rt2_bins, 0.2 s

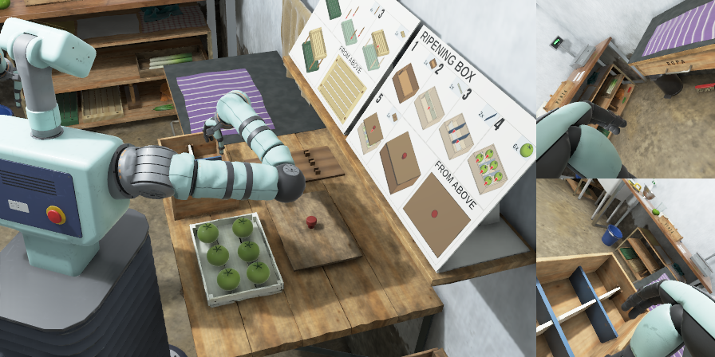R 446 -215 171, 0 1 -100, 62 78 1, 60, tips 13 3 105, 18 75 105, 3 75 105. L 395 361 259, 1 -1 -100, -100 -9 0, 81, tips 12 8 104, 18 -87 105, 3 -87 106. Base. Camera -806 -775 1149, 74 23 -63, 30 -95 0

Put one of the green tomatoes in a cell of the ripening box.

0 128 129 128 128 128 128 65 128 128 128 128 128 128 128 128 128 128 129 128 128 128 128 0 128 128 128 128 128 128 128 128 128 132 143 114
